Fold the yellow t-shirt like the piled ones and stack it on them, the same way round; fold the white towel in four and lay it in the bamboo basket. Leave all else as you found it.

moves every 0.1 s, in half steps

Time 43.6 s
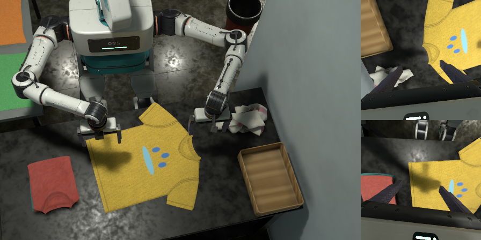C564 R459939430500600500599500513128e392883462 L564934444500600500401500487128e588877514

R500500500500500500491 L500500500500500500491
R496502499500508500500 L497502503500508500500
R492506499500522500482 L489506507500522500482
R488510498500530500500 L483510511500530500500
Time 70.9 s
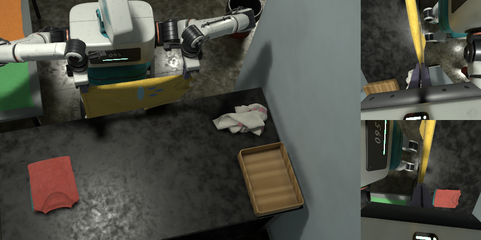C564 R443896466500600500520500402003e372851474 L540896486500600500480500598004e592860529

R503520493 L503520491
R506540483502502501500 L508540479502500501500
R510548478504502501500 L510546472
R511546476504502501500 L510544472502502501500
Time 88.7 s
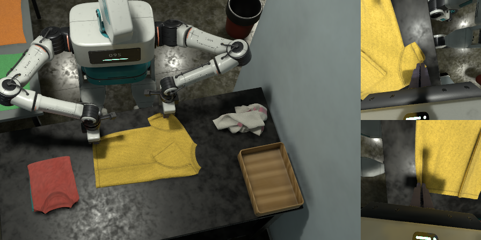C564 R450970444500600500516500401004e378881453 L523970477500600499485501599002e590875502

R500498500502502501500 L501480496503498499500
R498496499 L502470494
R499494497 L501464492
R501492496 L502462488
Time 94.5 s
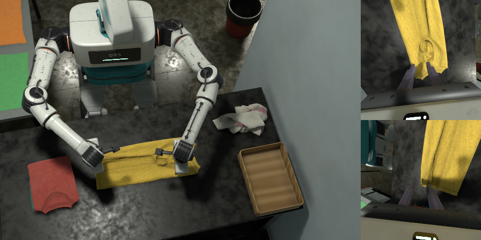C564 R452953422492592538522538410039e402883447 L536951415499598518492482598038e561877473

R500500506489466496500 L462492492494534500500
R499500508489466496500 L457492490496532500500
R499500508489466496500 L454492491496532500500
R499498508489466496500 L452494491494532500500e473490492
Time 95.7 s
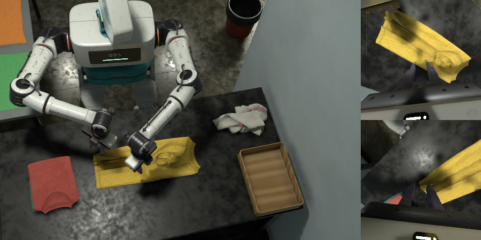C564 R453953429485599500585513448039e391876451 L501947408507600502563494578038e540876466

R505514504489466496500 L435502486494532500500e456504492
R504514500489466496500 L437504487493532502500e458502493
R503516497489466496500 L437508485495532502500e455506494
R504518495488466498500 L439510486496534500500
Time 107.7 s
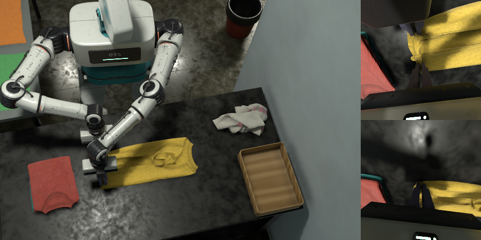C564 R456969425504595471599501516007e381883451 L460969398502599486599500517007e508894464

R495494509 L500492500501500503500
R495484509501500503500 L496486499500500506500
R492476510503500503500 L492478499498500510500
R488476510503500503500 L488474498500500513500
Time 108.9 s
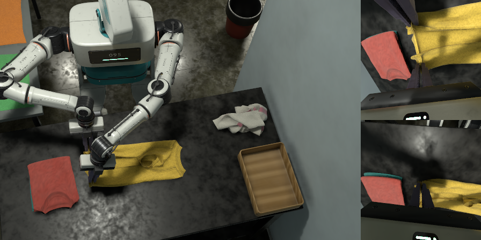C564 R443954429497597475598507516007e373876457 L449955396477596485596525516007e514889463

R473486498503500503500 L474484495500500513500
R473486498503500503500 L474488497500500513500
R475488497503500503500 L478488496500500513500
R477492498503500503500 L480490497500500513500
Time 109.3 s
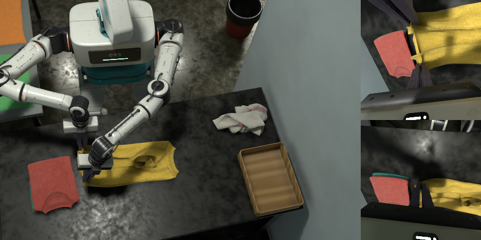C564 R438952428495597478598508516007e369875459 L444952395469594485593534516007e513890463

R482494497502500505500 L482492497500500513500
R490496498 L487494500
L496498499
hold
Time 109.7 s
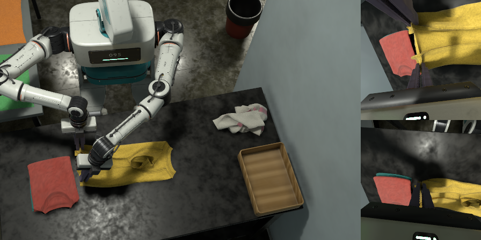C564 R436951428493597478598510517007e368875460 L442951395465592485591538516007e514891463

hold
R500500500
R500498500 L502498501
R508484501501500498500 L508486501499500502500
R518470503501500496500 L516472502e523478500
R524466505501500496500e512480502 L525466503499502502500
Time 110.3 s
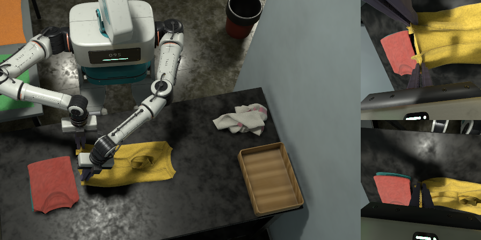C564 R438948428495598479598509517007e368874460 L444948395464592485591538516007e517888463

R528468506 L528468504
R532470506499502497500 L532470506501500503500
R537472505 L537470505
R540472506501500496500 L540472506502502501500
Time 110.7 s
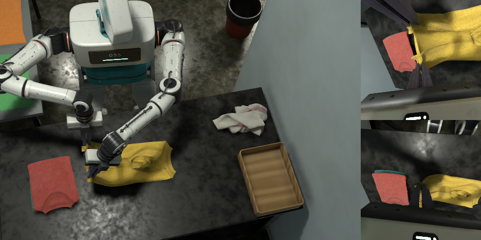C564 R445941430497598478599507516007e374870459 L451941396463592485591540515007e526885463

R545472506501500496500 L545472506502502501500
R549474505 L548474507501502503500
R555476508500500496500 L554478509e551486506
R558480511 L557480508504502501500e547486511
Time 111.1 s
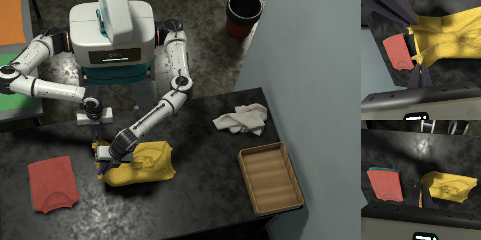C564 R454936431498598479599505516007e382867457 L460936398461591486590540514007e536882464

R559482509501500496500 L559482507
R563488508501502496500 L563488508501502503500
R565492509e555486495 L565492509
R567496510500500496500 L567496510501502503500
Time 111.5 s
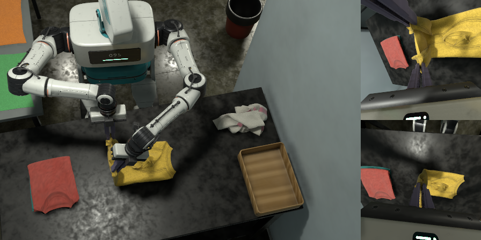C564 R470932433501598480599502515007e394864455 L475932400460591488590542514007e548881467

R569500511 L567498510
R569506511500500496500 L567506510504500501500e547504517
R567510510502500494500 L567512510504500501500e544504519
R565516509502500494500 L565516509501502503500e546512519
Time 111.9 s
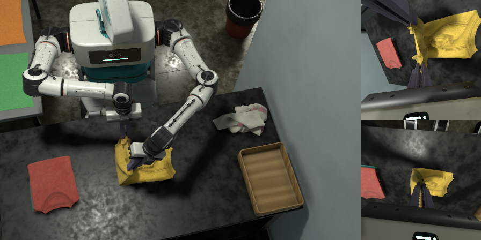C564 R485933435504598480599499515007e407864454 L490933402458590489589543514007e560882471

R565520509500500496500 L563520508e545516521
R560524510500502496500 L560524510501502503500e540518519
R557528508500502496500 L557528508e534518517
R553532507500500496500 L553532507502502501500e532522518
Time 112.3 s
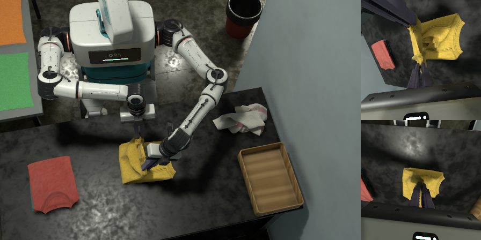C564 R497937437506598480599497514007e419867454 L502937404457590490589544513007e569886476

R548534507500500496500 L548534507502502501500e528522517
R544536508500500496500 L545538506501502503500e526522516
R540538506501500496500 L540540506e521520512
R537540505501500496500 L535540504502500501500e515518510
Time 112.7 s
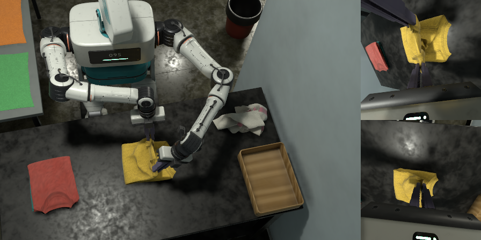C564 R508946439509598481599494514007e428872454 L514946405455589492588546512007e575891479

R530540505500500496500 L528538504502500501500
R524538505500500496500 L525538503
R520540503 L522540504501502503500
R516538502501500496500 L518538503
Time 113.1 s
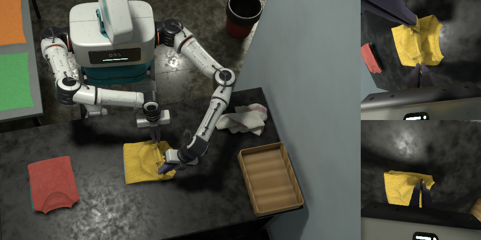C564 R514954440511598481599492514007e433877454 L519954406455589493588546512007e578896481

R514536503 L513536500
R510534502 L508534501500500500500
R508530501499502497500 L508530501
R504518501 L504518500
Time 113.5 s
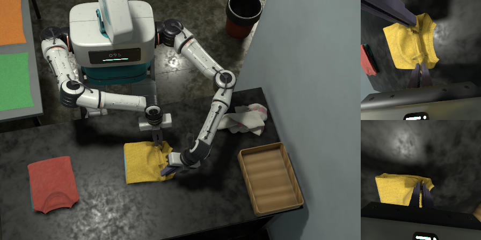C564 R517963440513597481599490513007e435881453 L522963407454588494588547512007e578900482

hold
L500500500
hold
R500500500500500500511 L502500501500500500511
R502498501 L504498501
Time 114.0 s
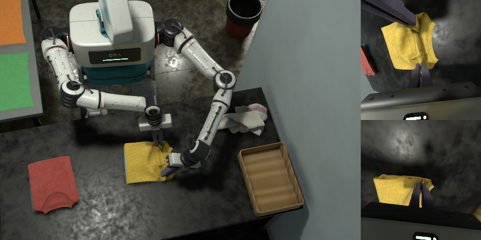C564 R517963440513597480599489513007e434881453 L522964407454588493588547512007e579900482

R506498500502500501524 L506498500502502501524
R510496502501500496500 L508496501501502498500
R510496502501498492500 L508496501501500492500
R512496502501500492500e493500497 L512496502503500486500e494478493
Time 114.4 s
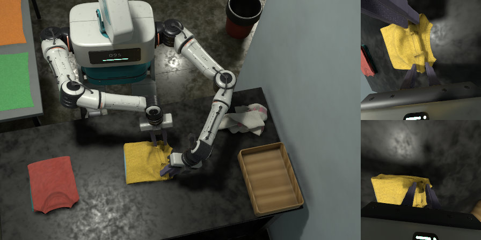C564 R518963440516597481598487513031e434881453 L524963407456590494589545511031e578899482

R515498501502500490500e494498498 L512500502504500484500
R518498503502500490500e499504497 L518502503503500482500
R523496502502500490500 L525502503503500482500
R526496503502500490500 L526498503503500482500
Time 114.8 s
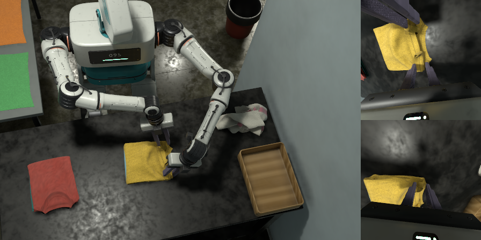C564 R522962441523596482597479513031e433882452 L528963407468595496594532512031e576895480

R525494503502500488500 L526496503503498482500
R515480501 L520478503503492482500
R502462501501502498505 L516460502504486482505
R489444500503508499500 L516444502506480483500
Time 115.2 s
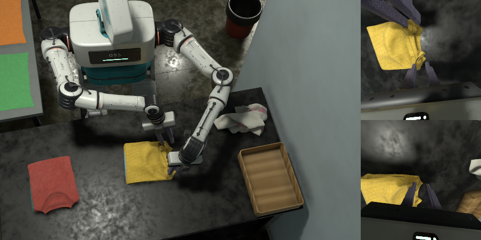C564 R526959441528595483596474513031e433881452 L532959408480598497596521517031e575890479

R480438501503516497500 L516440502506476483500e479454492
R485460501503512497500 L507460503504484489500e485468494
R493488502 L504486501
hold
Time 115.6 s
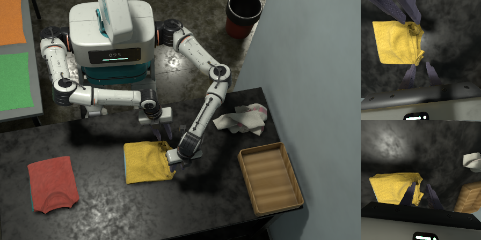C564 R523949441528595483596472504036e429876453 L535949408490599499595510530036e572884478

L500502500
hold
hold
hold
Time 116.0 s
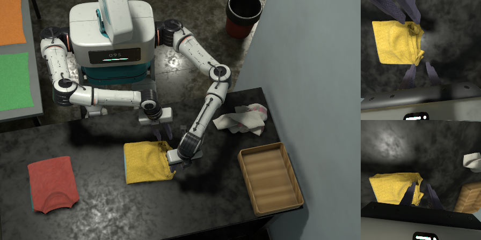C564 R523949441528595483596473504036e429876452 L535950408489599499595511530036e572884478

R496498499504512495500
R490496498508526490503
R486494497511530489500
R486494497512528490500
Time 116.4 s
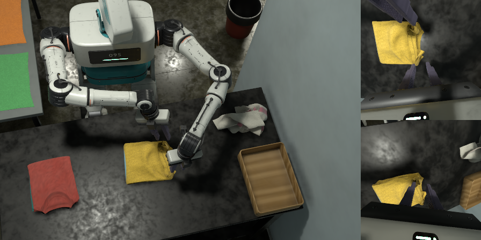C564 R521948441531594483594467488036e425876452 L535950408489599499595511530036e572884478

R486494497514528490500
R484494498514528490505
R482494497512526490500
R482494496512526490500
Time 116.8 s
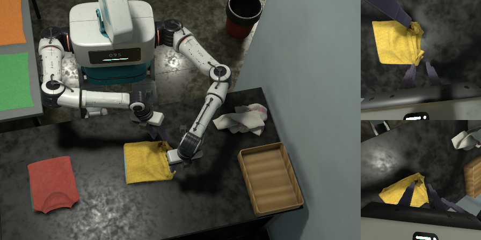C564 R517947440536592486585462463041e419876450 L535950408489599499595511530036e572884478

R481494493514528490500
R481494495514528490500
R481494495514526490500
R479494494515526493503e468496499
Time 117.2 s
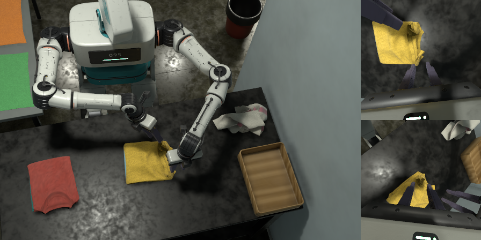C564 R513945439540591488572461442041e412877449 L535950408489599499595511530036e572884478

R479494494515526493500
R479494492514526490504
R478494492516526491500
R478494492516526491500
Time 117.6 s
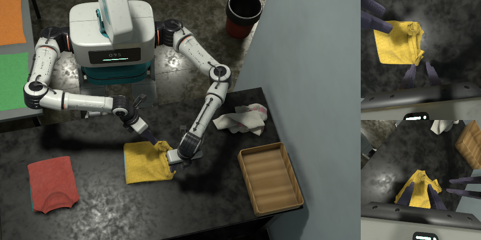C564 R508944437544589491555465424045e404877449 L535950408489599499595511530036e572884478

R478494492516526491500
R476494491515526493500
R476494491517526494503
R476494491518524492500
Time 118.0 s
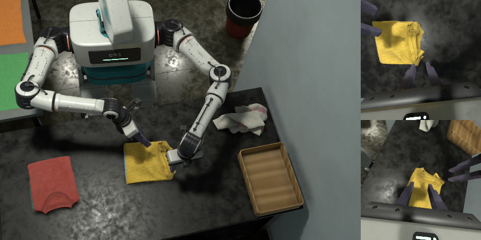C564 R502942435548588493537473411048e397878449 L535950408489599499595511530036e572884478

R476496489518524492500
R474496488517526494500
R474498488517526494500
R474498488517524494503
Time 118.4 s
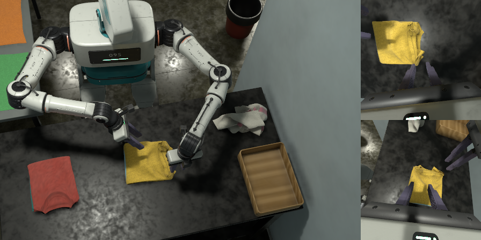C564 R497942433551586495517484403051e389880450 L535950408489599499595511530036e572884478

R474498488517524494500
R475498486518524492500
R475498486520524492500
R475500486519524494500e476504508
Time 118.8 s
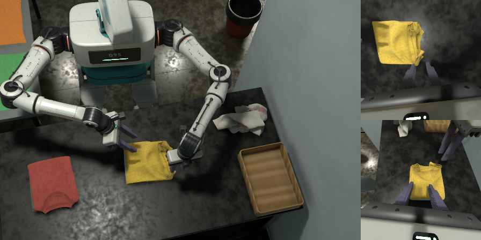C564 R491941430556583497498498400051e382882451 L535950408489599499595511530036e572884478

R478502485519524494500e476504508
R476502485519524494503e476506508
R476502485519522494500
R478504485521522495504
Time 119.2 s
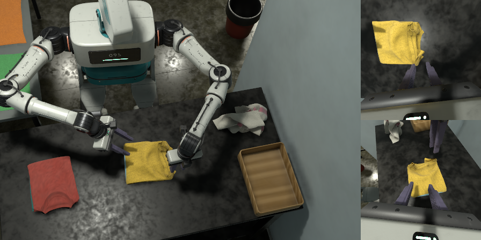C564 R486942427559581499480513403052e376884453 L535950408489599499595511530036e572884478

R478506485522524493500
R480506486522522493500
R480508486521522495500
R480512484520522497500
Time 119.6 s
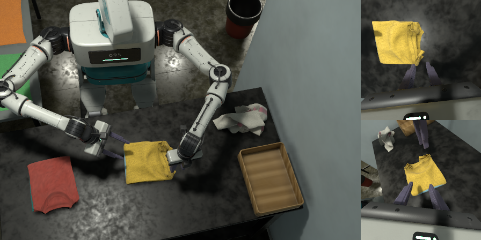C564 R481943424563578502465530412055e372887455 L535950408489599499595511530036e572884478

R482514485521522495500
R486516486521522495503
R488518487521522495500
R492520488521522495500
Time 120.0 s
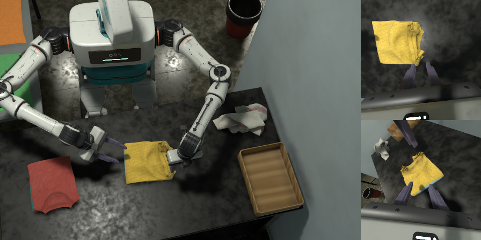C564 R478947420566575504452546425055e369891456 L535950408489599499595511530036e572884478

R495522492523520496500
R496522492523520496500
R500522494523520496500
R502522494523520496500
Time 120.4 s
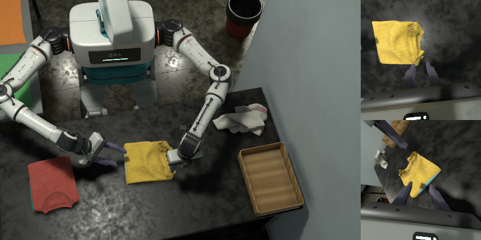C564 R478952419569572506444560443058e368894456 L535950408489599499595511530036e572884478

R506522496523520496500
R505522498522520498500
R506520500522520498500
R509518499523520496500
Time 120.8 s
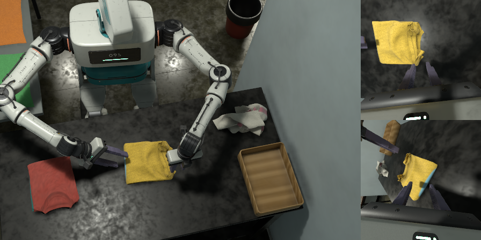C564 R479957418572569508438570464058e369898455 L535950408489599499595511530036e572884478

R511516500525520496500
R510516502525518496500
R510514502525518496500
R508512501522518498500
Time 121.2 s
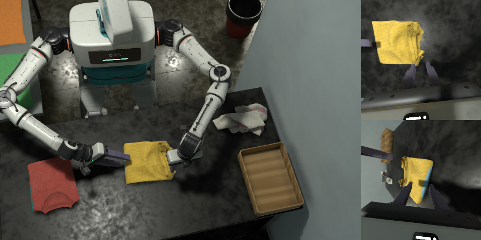C564 R481960419575565510436576487058e370901454 L535950408489599499595511530036e572884478

R509512503513510499500
R508512501
R504506500
hold
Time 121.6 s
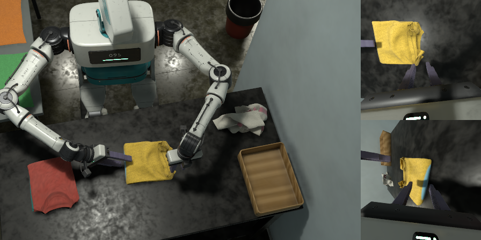C564 R483962419576564510436577492058e371902454 L535950408489599499595511530036e572884478

hold
R500500500
R502502501501500503495
R504506501500500513500
R504508500496500522490e533454485
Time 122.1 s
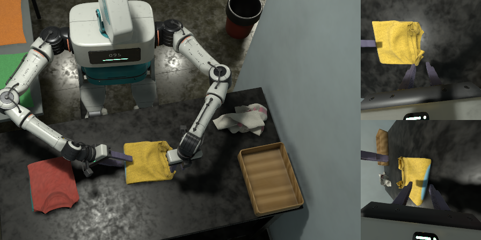C564 R483963419572569510432573491056e373900453 L535950408489599499595511530036e572884478

R504510500497500526500
R504512500496500528496
R504512501496500528500
R504510501497500526497
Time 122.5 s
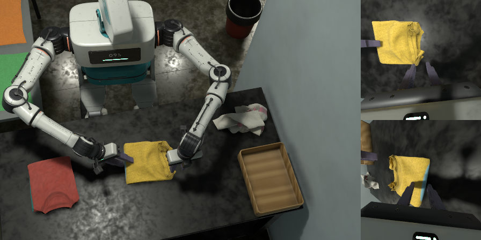C564 R484965419556582508418557489041e382890450 L535950408489599499595510530036e572884478

R504508501496500522500
R503506499497500518500
R501504498498500512500
R500502500499500504494
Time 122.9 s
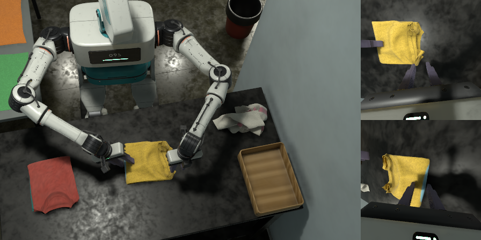C564 R485966419546589506412546488035e390884449 L535950408489599499595511530036e572884478

R502502501
R504504501500500500494
R506504502
R506502500500500500493
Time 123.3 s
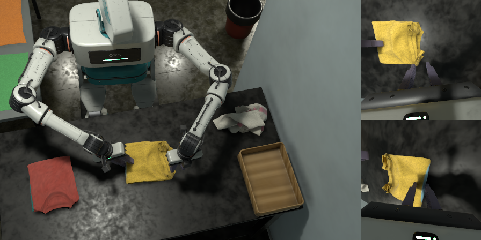C564 R485967419546589506412546488029e391884448 L535950408489599499595511530036e572884478

R506502500
R506502500500500500496
R506504500
R506504502500500500494
